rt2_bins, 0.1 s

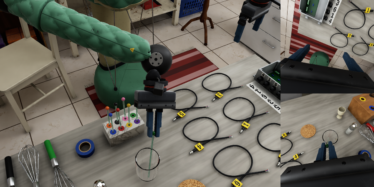R 932 -555 144, 50 -45 -74, -48 -86 20, 10. L 851 -19 214, 0 0 -100, 0 -100 0, 110. Camera 1211 -830 739, -52 42 -74, 63 78 0

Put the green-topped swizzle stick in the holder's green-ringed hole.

0 128 128 145 137 137 128 255 128 128 128 128 128 128 0
